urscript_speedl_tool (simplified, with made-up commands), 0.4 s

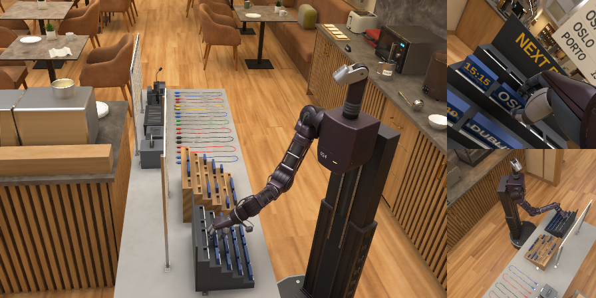R 17 1214 1215, -24 97 -1, -96 -24 -12, 21, tips 13 23 104, 20 56 105, 6 56 105, -9 34 53, -18 33 48. Base. Camera 1379, 2 54 84, 100 -4 0

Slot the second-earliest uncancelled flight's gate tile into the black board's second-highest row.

speedl(in_tool([-0.001, 0.011, -0.040, 0.00, 0.00, 0.00]), a=5)
rq_move(189)
set_thumb([0.000, 0.000, 0.000])
set_index([0.000, 0.000, 0.000])
set_middle([0.000, 0.000, 0.000])
set_ring([0.000, 0.001, 0.006])
set_little([0.000, 0.000, 0.000])
set_base([0.000, 0.000, 0.000])
